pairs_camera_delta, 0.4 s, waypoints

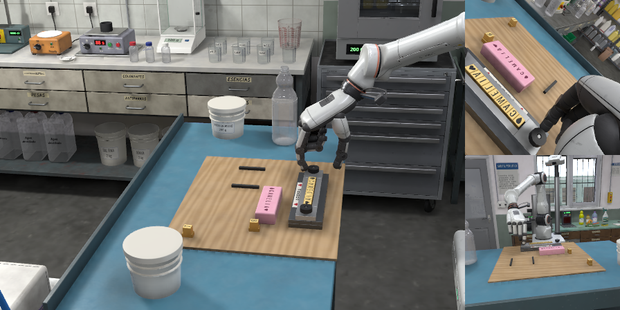R 229 21 1656, 4 90 43, -100 6 -4, 40, tips 21 25 177, 21 110 178, 9 62 105, -14 57 94, -30 55 84. Base. Camera 795, -4 -90 -43

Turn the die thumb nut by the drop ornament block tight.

position x=-2 y=+2 z=-6 rotation rx=-0.1 ry=+0.2 rz=+0.0 grip=-2 thumb thumb_x=+0 thumb_y=+0 thumb_z=+0 index index_x=+0 index_y=-4 index_z=+0 middle middle_x=+0 middle_y=+0 middle_z=+0 ring ring_x=+0 ring_y=+0 ring_z=-1 little little_x=+0 little_y=+0 little_z=-1 | base forward=+0 left=+0 turn_left=+0.0
